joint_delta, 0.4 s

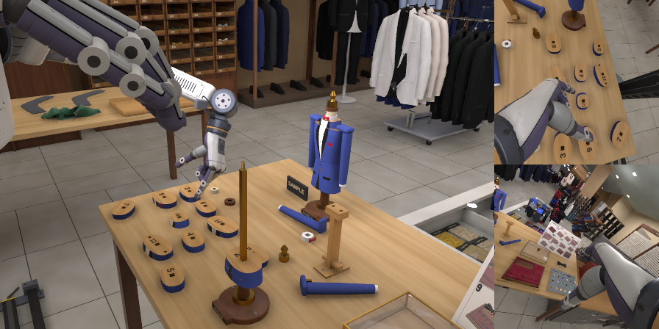R joints 112 99 -79 114 103 -65 -2, 449 -431 1367, 32 11 -94, 89 32 34, 96, tips 15 -12 123, 21 106 124, 4 106 125, -13 107 122, -28 104 102. L joints 53 63 -75 80 107 -80 -24, 408 362 962, -72 -2 -69, -51 69 51, 64, tips 16 7 124, 15 -101 125, 7 -44 74, -10 -40 66, -21 -39 60. Torso joints 855. Camera 551 -670 1458, 1 92 -40, 100 -1 0

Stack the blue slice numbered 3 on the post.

Rt500500500 L429550557423619505221499t500500500i500501501m500500500r500500500l500500500
